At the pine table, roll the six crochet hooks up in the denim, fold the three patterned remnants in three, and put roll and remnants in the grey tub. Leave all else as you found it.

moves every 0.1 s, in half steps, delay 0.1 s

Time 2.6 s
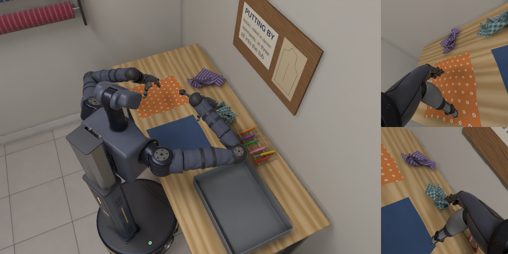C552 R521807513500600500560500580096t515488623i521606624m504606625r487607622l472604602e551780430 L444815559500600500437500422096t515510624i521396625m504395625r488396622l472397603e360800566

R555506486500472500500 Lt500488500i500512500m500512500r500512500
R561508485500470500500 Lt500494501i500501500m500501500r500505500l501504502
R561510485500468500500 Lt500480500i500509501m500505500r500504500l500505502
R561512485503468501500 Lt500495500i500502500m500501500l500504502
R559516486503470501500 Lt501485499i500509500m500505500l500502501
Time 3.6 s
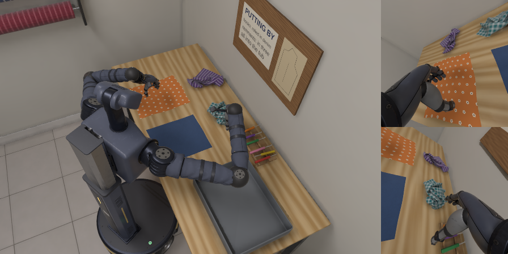C552 R552815506499600500509501600096t515488623i521606624m504606625r487607622l472604602e551785405 L444815559500600500437500422069t515495624i521411625m504411625r488410622l472408608e360800566

R557524487502470499500
R556526488500470500500
R554526488499470498500e502506516
R554532488499472498500e502504516
R554536490500476500500
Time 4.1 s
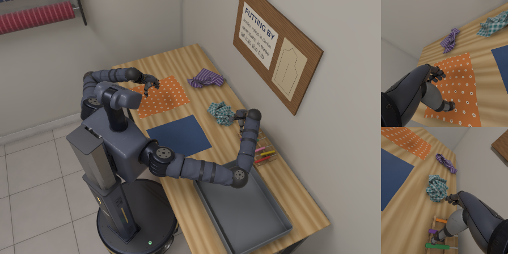C552 R567821502500600500480500598096t515488623i521606624m504606625r487607622l472604602e550788405 L444815559500600500437500422070t515496625i521411625m504411625r488410622l472408608e360800566

R554544488500478500500
R552548489500480500500
R542540491499484498500
R528530495499488498500
R514516498
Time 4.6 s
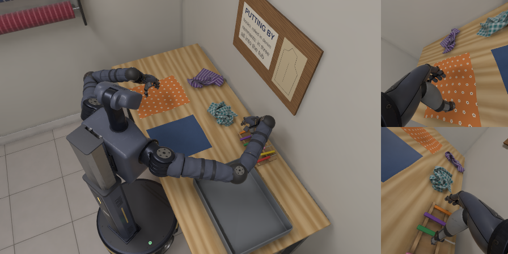C552 R580833500500600500462500593096t515488623i521606624m504606625r487607622l472604602e551791412 L445814559500600500437500422070t515496625i521411625m504411625r488410622l472408608e360800566

hold
hold
hold
hold
R500506500
R502514499
